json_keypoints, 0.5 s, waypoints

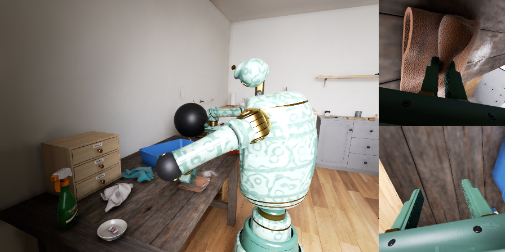R 428 -377 141, -1 0 -100, 100 0 -1, 58. L 396 39 38, 0 -65 -76, 2 -76 65, 10. Base. Camera -25 981 539, 42 -89 -19, -91 -42 0
{"right": {"points": [429.3, -376.3, 261.0, 388.5, -376.4, 141.6, 466.9, -376.7, 140.5]}, "left": {"points": [395.9, 116.5, 129.6, 396.9, 27.3, 48.0, 396.1, 50.5, 28.3]}, "base": [0.0, 0.0, 0.000]}

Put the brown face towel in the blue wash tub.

{"right": {"points": [429.3, -376.2, 261.0, 388.5, -376.3, 141.5, 467.0, -376.6, 140.5]}, "left": {"points": [394.7, 115.5, 132.0, 395.8, 17.1, 58.4, 394.6, 56.8, 24.1]}, "base": [0.0, 0.1, 0.000]}
